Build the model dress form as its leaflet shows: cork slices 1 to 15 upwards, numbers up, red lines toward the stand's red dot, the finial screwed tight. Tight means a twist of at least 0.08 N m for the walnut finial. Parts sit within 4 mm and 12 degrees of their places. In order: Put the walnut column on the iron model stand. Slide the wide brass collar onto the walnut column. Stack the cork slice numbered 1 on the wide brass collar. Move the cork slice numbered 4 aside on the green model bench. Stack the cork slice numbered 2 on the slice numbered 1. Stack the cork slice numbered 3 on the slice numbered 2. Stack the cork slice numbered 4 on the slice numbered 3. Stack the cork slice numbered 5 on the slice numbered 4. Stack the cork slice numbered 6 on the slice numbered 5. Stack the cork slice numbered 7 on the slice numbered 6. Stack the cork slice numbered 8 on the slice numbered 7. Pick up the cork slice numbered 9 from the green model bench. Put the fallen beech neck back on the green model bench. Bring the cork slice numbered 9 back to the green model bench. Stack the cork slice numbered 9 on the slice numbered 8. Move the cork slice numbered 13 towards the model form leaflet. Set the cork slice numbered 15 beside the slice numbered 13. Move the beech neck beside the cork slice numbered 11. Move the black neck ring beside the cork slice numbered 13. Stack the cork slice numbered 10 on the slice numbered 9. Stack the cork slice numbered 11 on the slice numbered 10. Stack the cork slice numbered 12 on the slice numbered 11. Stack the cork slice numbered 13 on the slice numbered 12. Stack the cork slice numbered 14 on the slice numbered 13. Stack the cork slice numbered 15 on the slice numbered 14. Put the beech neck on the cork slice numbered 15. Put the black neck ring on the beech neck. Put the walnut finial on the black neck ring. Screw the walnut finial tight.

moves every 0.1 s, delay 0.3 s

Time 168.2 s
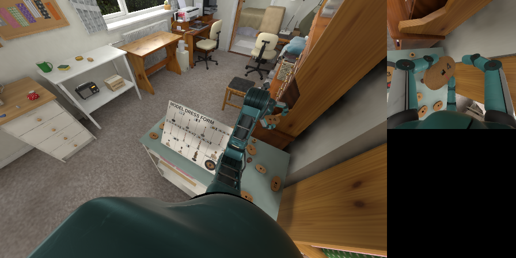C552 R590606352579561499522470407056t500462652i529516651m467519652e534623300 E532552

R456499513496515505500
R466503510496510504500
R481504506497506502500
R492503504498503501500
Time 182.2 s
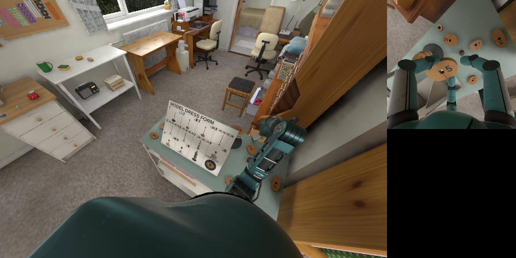C552 R586629340516595525481528406051t500464652i525515651m469518652e544633280 E532552

R480462539497492505500
R467471533487489506500
R459481525480488507500
R464490513480490506500
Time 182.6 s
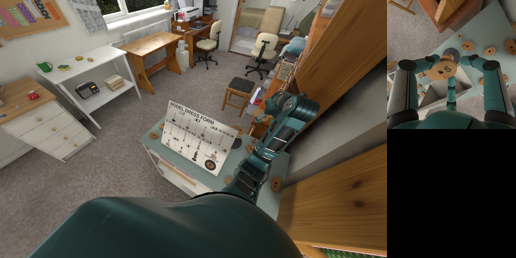C552 R584610356513593534485536408050t500465652i525515651m469518652e551620291 E532552

R474495504483492504500
R486498500489495502500
R495500500494497501500
Rt500504499m505496498
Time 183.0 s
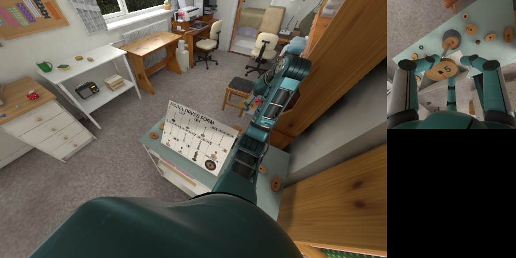C552 R568603363500600506499506400050t500465652i525515651m469518652e548600309 E532552

R500501501
hold
hold
hold
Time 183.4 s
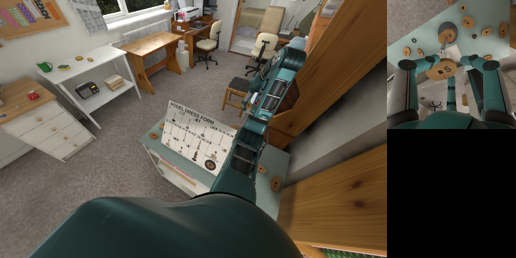C552 R567603364499600501501501400050t500465652i525515651m469518652e547598311 E532552

hold
R505501503501500501500m505496499
R510504506501500502500
R513507507502501503500
R513510506502501503500
